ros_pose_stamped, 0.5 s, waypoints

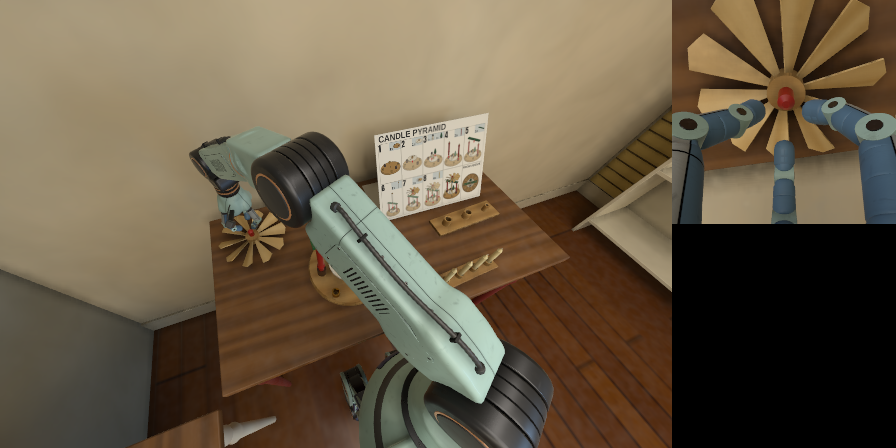R 560 302 96, -1 -1 -100, 66 75 -1, 34, tips 0 -25 147, 22 13 147, -22 13 146. Base. Camera 40 186 725, 55 -19 -82, -33 -94 0
pose: {position: {x: 0.5598, y: 0.3022, z: 0.0961}, orientation: {x: -0.352, y: -0.936, z: 0.006, w: 0.003}}
gripper: {position: 0.0342}
thumb: {thumb_x: 0.0000, thumb_y: -0.0254, thumb_z: 0.1468}
index: {index_x: 0.0215, index_y: 0.0126, index_z: 0.1468}
middle: {middle_x: -0.0215, middle_y: 0.0128, middle_z: 0.1464}
base: {forward: 0.0000, left: 0.0000, turn_left: 0.000}

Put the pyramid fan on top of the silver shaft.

pose: {position: {x: 0.5606, y: 0.3036, z: 0.0439}, orientation: {x: -0.356, y: -0.934, z: 0.005, w: -0.002}}
gripper: {position: 0.0337}
thumb: {thumb_x: 0.0000, thumb_y: -0.0255, thumb_z: 0.1468}
index: {index_x: 0.0214, index_y: 0.0126, index_z: 0.1469}
middle: {middle_x: -0.0225, middle_y: 0.0127, middle_z: 0.1461}
